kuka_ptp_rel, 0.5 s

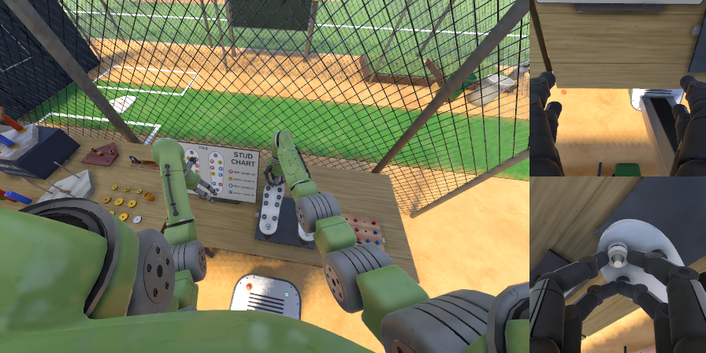R joints -24 35 22 35 148 117 -62, 570 56 195, -11 9 -99, -68 -73 0, 16, tips 18 -15 146, 18 16 146, -18 5 142, -18 -6 142. L joints 26 -31 77 70 67 -156 131, 397 352 286, 0 0 -100, 0 -100 0, 126, tips 18 74 147, 18 -74 147, -18 -74 147, -18 74 147. Torso joints 826. Base. Camera 105 14 921, 56 10 -83, 18 -98 0

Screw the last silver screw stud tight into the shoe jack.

R: PTP_REL {A1 -0.56, A2 -4.48, A3 -2.95, A4 12.33, A5 0.39, A6 -5.08, A7 67.02}
R: GRIP(0.8)
